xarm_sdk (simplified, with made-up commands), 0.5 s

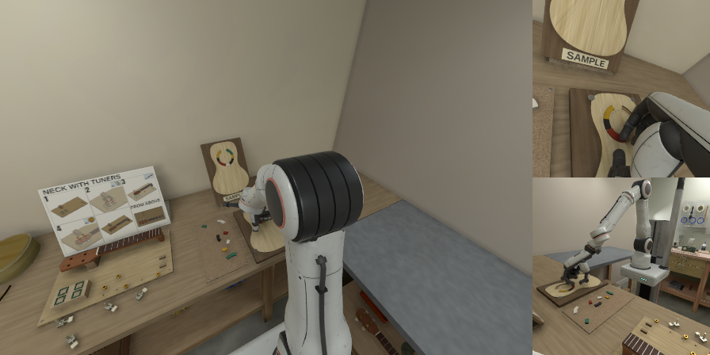R 571 -102 29, -5 4 -100, 77 -64 -6, 8, tips 24 46 155, 25 88 157, 9 62 105, -14 57 93, -30 56 85. Base. Camera 20 119 726, 74 -35 -58, -43 -90 0
arm.set_servo_cartesian([571.3, -102.0, 29.3, -176.6, 0.1, 50.2])
arm.set_gripper_position(48)
arm.move_thumb(24.3, 45.6, 155.2)
arm.move_index(25.2, 87.6, 156.8)
arm.move_middle(8.8, 61.5, 105.1)
arm.move_ring(-14.0, 57.1, 93.3)
arm.move_little(-30.0, 55.6, 85.0)
base.move(0.0, 0.0, 0.0)

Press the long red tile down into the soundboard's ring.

arm.set_servo_cartesian([569.0, -101.6, 5.9, -176.2, 0.1, 50.3])
arm.set_gripper_position(42)
arm.move_thumb(24.3, 46.6, 154.2)
arm.move_index(25.4, 87.6, 156.6)
arm.move_middle(8.7, 62.1, 105.2)
arm.move_ring(-14.1, 57.2, 92.9)
arm.move_little(-29.6, 56.0, 84.5)
base.move(0.0, 0.1, 0.0)
